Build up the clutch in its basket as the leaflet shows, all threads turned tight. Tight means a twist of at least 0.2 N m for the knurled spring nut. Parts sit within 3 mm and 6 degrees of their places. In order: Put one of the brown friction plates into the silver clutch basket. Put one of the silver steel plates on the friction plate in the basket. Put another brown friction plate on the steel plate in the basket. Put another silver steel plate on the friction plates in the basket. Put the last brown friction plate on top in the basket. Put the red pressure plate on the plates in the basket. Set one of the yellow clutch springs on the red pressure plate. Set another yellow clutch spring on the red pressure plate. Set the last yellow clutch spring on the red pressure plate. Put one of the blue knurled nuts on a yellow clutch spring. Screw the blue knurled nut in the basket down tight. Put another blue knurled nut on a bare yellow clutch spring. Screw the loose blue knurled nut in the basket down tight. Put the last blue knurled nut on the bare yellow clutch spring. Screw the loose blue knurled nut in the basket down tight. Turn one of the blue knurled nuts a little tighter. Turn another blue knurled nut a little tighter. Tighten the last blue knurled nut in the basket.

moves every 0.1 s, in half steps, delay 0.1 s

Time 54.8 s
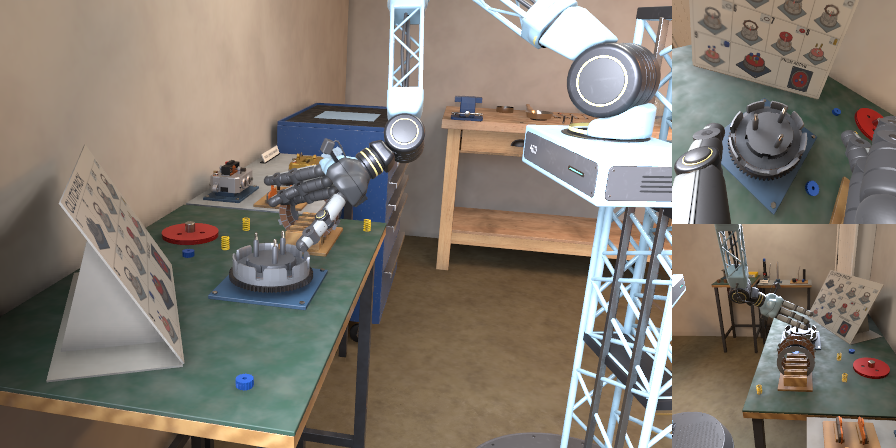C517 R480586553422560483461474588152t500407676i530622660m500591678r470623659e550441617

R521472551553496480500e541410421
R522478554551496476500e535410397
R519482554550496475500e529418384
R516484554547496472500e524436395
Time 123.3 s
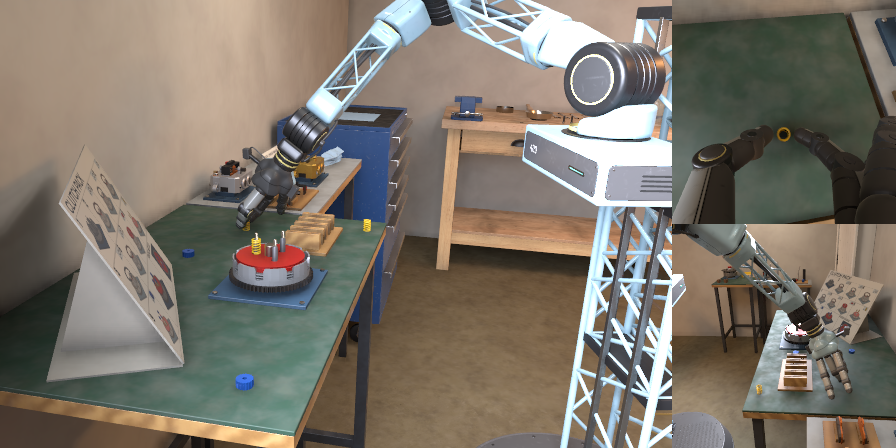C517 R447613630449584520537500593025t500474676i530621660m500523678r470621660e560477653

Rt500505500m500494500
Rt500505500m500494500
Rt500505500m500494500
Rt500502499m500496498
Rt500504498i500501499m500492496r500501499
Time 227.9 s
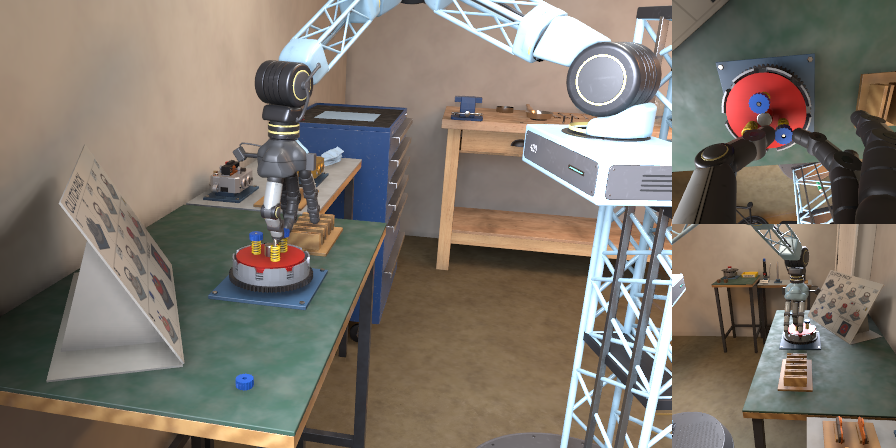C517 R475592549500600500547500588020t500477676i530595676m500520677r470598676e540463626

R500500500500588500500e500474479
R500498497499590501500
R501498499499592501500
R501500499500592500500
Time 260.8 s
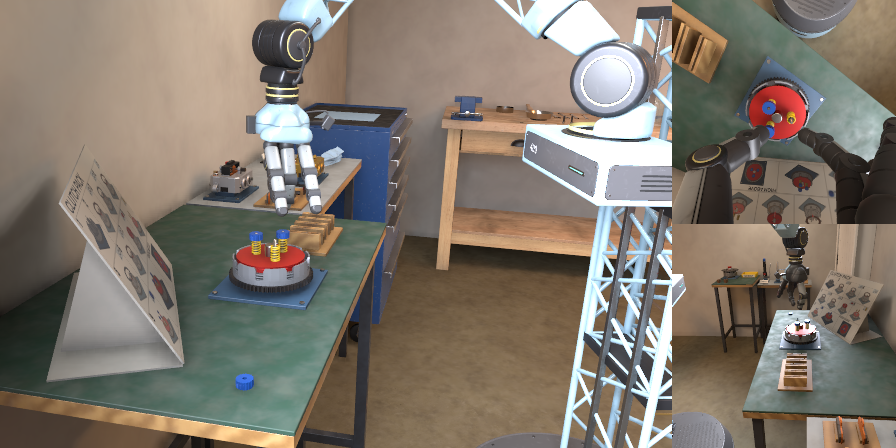C517 R474572536499600500548501412038t500468675i530624657m500529678r470625657e544437601

R491488399501420499500e455540476
R493496394501422499500
R494504390500424500500
R494510390500426500500
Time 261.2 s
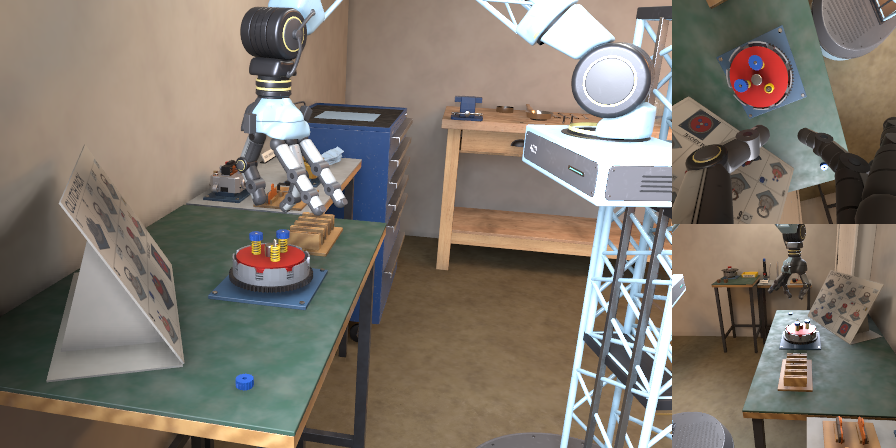C517 R473570515500600501588500453037t500468675i530624657m500529678r470625657e534446594

R492516391500426500500
R491520390500426500500
R492526391501426499500
R493530394501428499500
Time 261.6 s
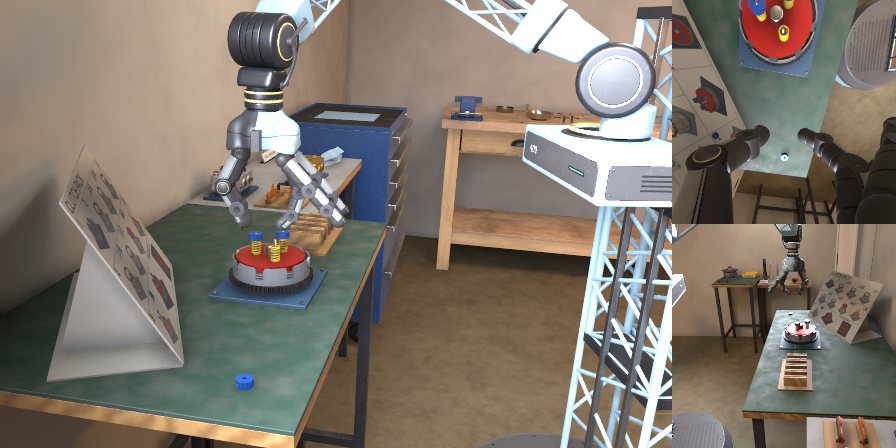C517 R471573493500600501600500505037t500468675i530624657m500529678r470625657e523457582

R493536397500426500500
R493542400500426500500e458572436
R493550405500424500500
R495558410500424500500
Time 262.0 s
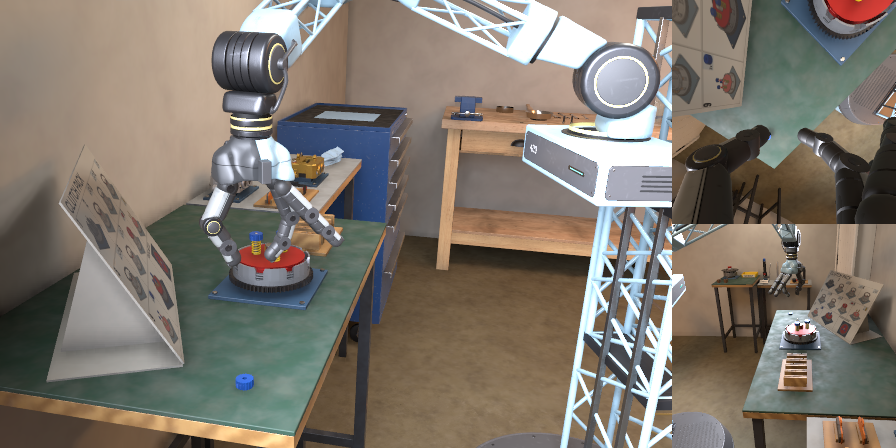C517 R470581472501600502583498555037t500468675i530624657m500529678r470625657e513472567

R495564421499424499500
R496570432499424499500
R494572452499430501500
R497570468499440501500
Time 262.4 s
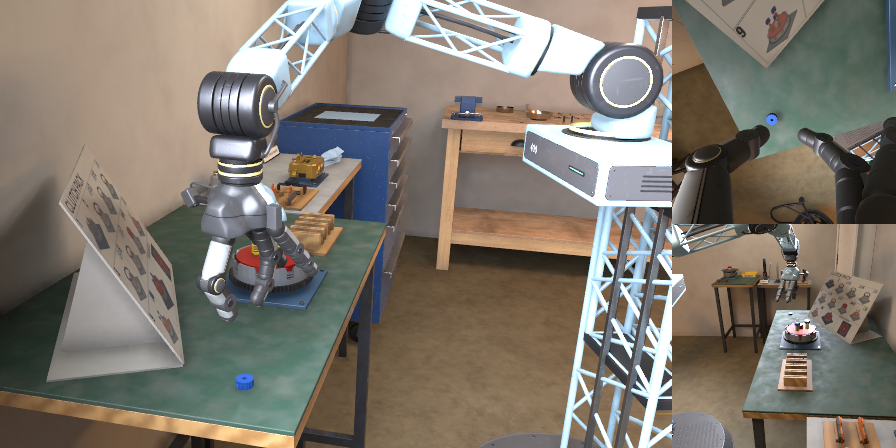C517 R469595456501600502542497591037t500468675i530624657m500529678r470625657e508488555

R501560484499456501500
R501550496499472501500
R500530500499486501500
R500510500500494500500
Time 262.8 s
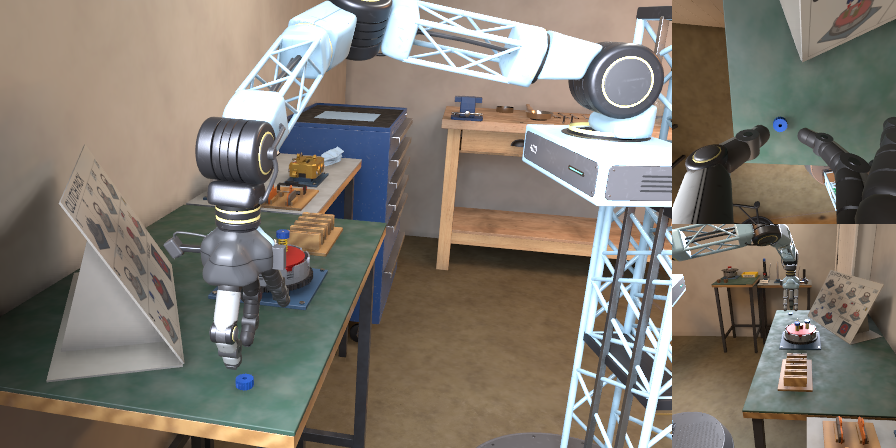C517 R469607453500600502514498599037t500468675i530624657m500529678r470625657e507495553

hold
hold
hold
R503504500
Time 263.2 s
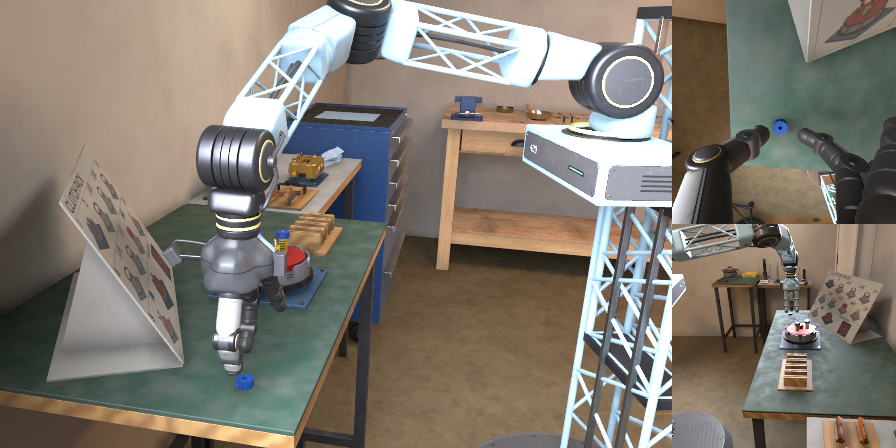C517 R469607453500600502513498599037t500468675i530624657m500529678r470625657e507495553

R504508498
R505510497
R505510497
R505510497
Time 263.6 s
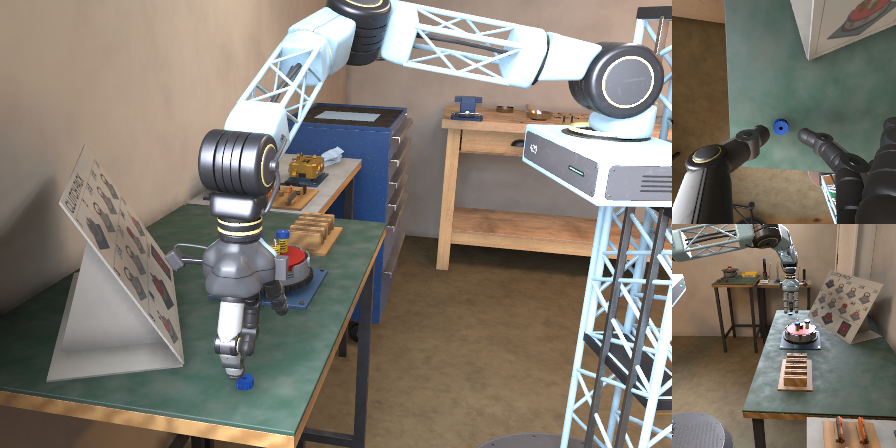C517 R470609452500600502513498599037t500468675i530624657m500529678r470625657e507496552

R505510497
R504510498
R501510499
R500510500
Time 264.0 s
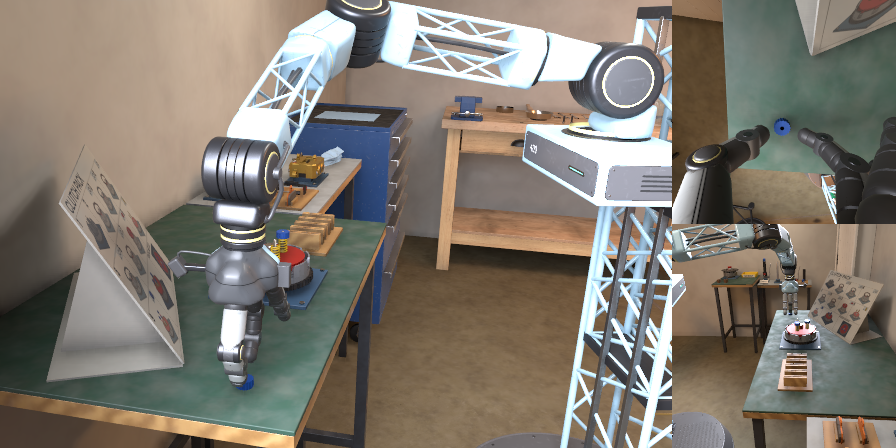C517 R471611452500600502513498599037t500468675i530624657m500529678r470625657e507497551

R500512500
R500512500
R500512500
R500510500
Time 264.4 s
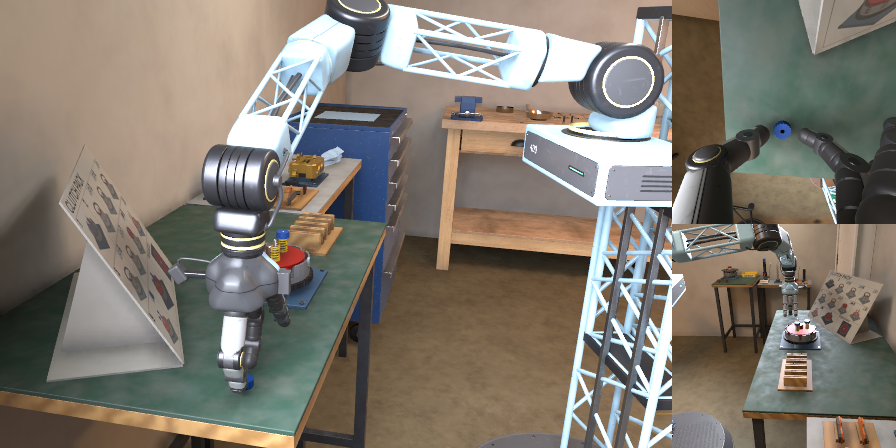C517 R470614451500600502513498599037t500468675i530624657m500529678r470625657e506499551

R500510500
R500510500
R501510501
R501508501
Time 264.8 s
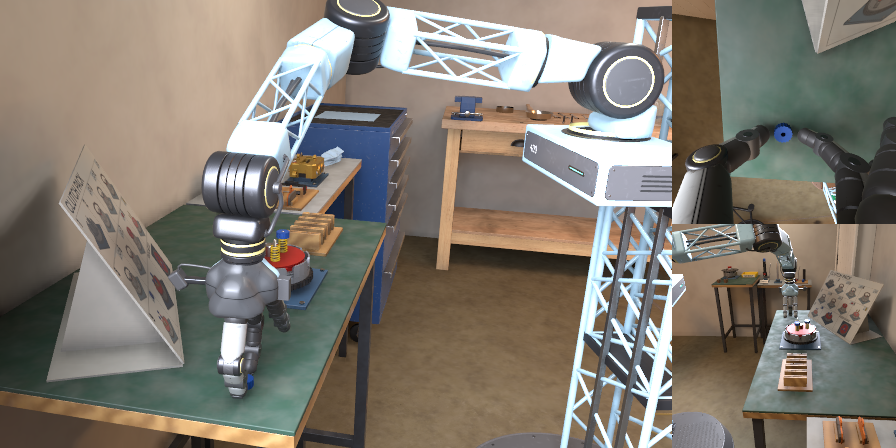C517 R470615451500600502513498599037t500469675i530624657m500529678r470625657e506500551

R500500503t500500501
hold
hold
R500500500
hold
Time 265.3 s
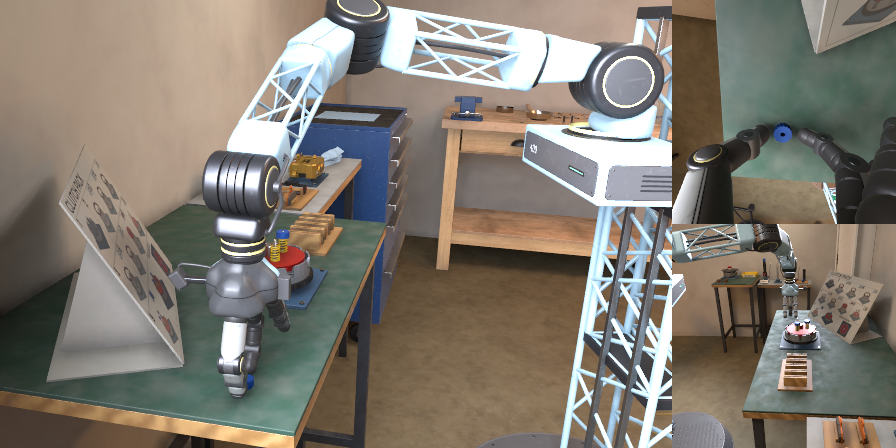C517 R470615451500600502513498599037t500469676i530624657m500529678r470625657e506500551

hold
R501502501t500504500m500497500
Rt500505500m500495500
Rt500505500
Rt500505500m500495500
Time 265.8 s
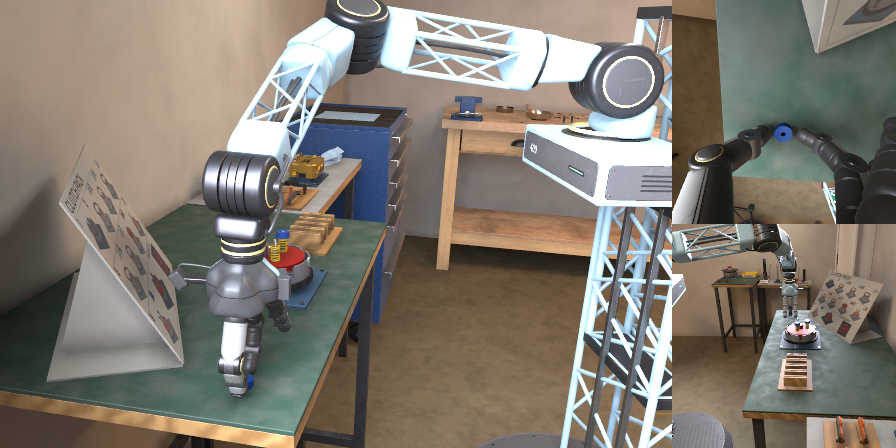C517 R471615451500600502513498599031t500472676i530624657m500526678r470625657e506500551

Rt500505500m500496500
Rt500505500m500496500
Rt500505500m500495500
Rt500502499m500498499
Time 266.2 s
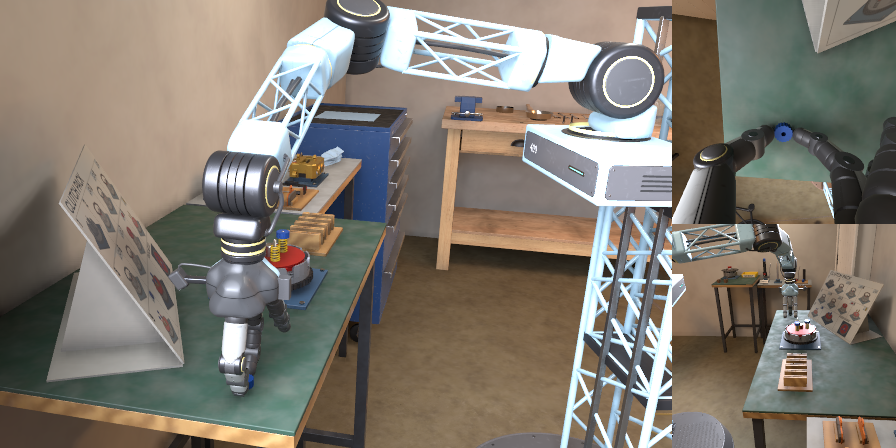C517 R471615451500600502513498599023t500475676i530624657m500522678r470625657e506500551

R500504503t500504498i500497503m500494498r500498502
Rt500505498i500493506m500493497r500493506
R499498501i500493506r500491508
R499492501i500492506r500491507
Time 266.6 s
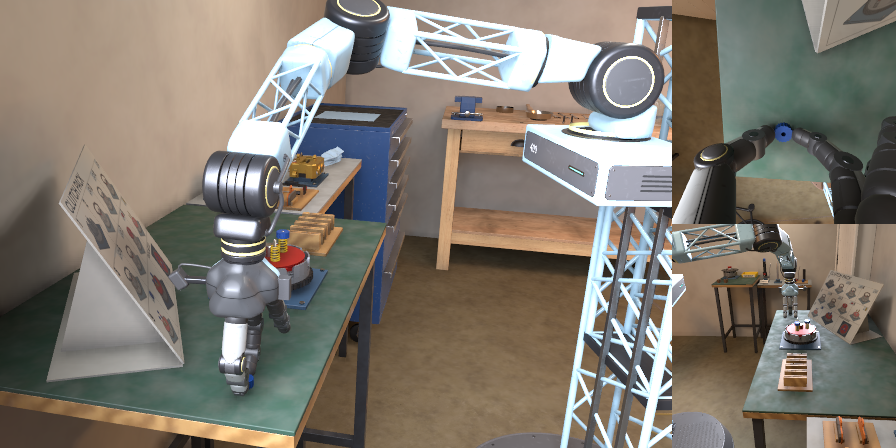C517 R471615451500600502513498599021t500476676i530620661m500521678r470621661e506500551

R500484500i500492506r500493505
R501478501i500492506r500496503
R500484500i500492505
R500492500
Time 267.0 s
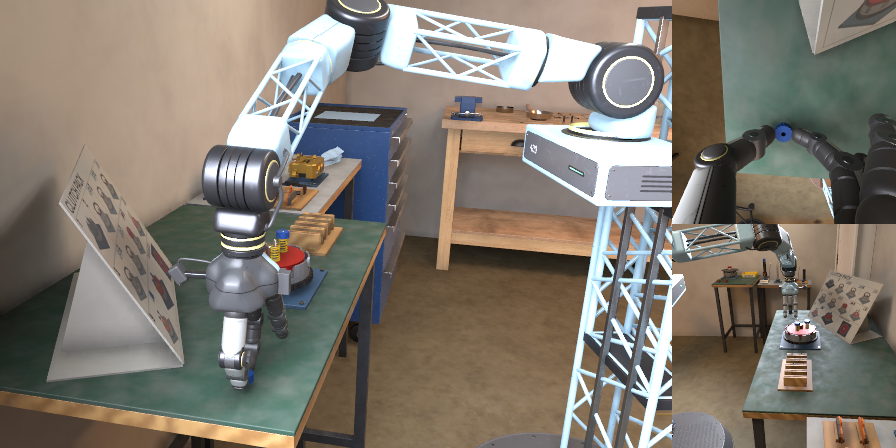C517 R470612452500600502513498599021t500476676i530611668m500521677r470609670e507498551

hold
Ri500495502r500501499
R500494500500498500500i500495503
R499470504500484500500i500495503
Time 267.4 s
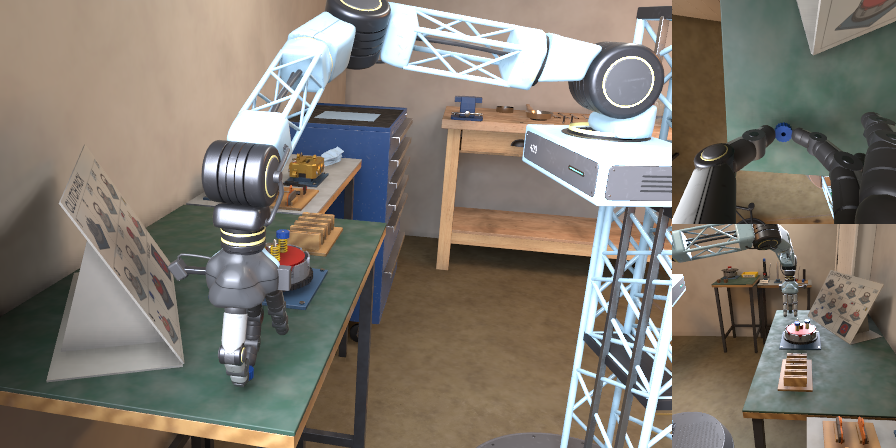C517 R471612452500600502513498599021t500476676i530604672m500521677r470609670e507497551

R501440511499466499500
R502416531499448499500
R502412552500438500500
R503414569501432499500
